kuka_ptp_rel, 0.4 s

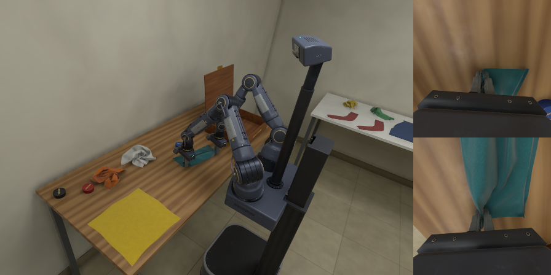R joints -10 49 -7 112 -37 26 -35, 422 -152 13, 1 0 -100, 97 -26 1, 6. L joints -41 68 -44 94 35 38 -116, 491 89 13, 1 0 -100, 97 -26 1, 5. Torso joints 593. Base. Camera -204 1045 1006, 43 -72 -55, -82 -57 11

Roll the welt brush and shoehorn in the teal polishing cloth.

R: PTP_REL {A1 -0.17, A2 0.01, A3 -0.24, A4 0.21, A5 -0.19, A6 -0.44, A7 0.21}
R: GRIP(3.2)
L: PTP_REL {A1 0.26, A2 0.00, A3 0.01, A4 -0.41, A5 -0.18, A6 0.66, A7 0.05}
L: GRIP(3.9)
